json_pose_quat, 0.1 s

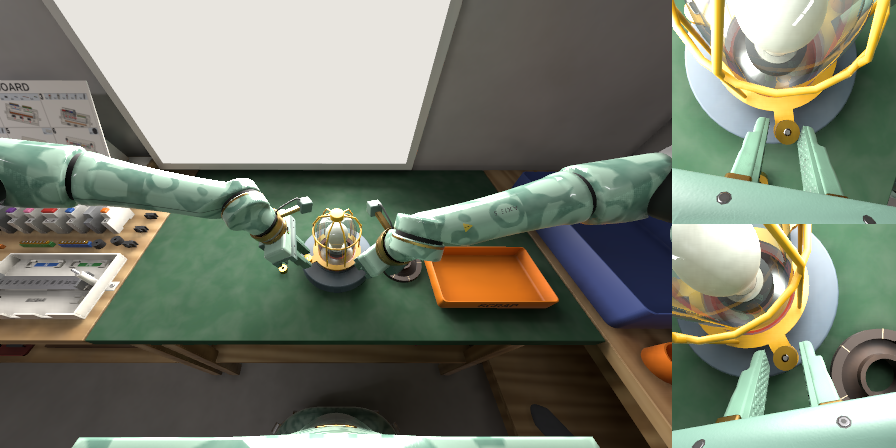R 447 -70 69, 35 27 -90, 64 -77 2, 30. L 458 75 68, 7 -42 -90, -99 -16 0, 29. Base. Head 0 49. Camera 162 0 527, 66 0 -75, 0 -100 0
{"right": {"position": [0.447, -0.070, 0.069], "rotation": [0.070, -0.915, -0.334, -0.216], "gripper": 0.030}, "left": {"position": [0.458, 0.075, 0.068], "rotation": [0.141, 0.741, -0.634, 0.168], "gripper": 0.029}, "base": [0.000, 0.000, 0.000], "head": [-0.001, 0.851]}

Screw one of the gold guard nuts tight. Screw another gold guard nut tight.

{"right": {"position": [0.448, -0.072, 0.069], "rotation": [0.105, -0.845, -0.486, -0.196]}, "left": {"position": [0.457, 0.073, 0.069], "rotation": [0.109, 0.841, -0.495, 0.189]}, "base": [0.000, 0.000, -0.001]}
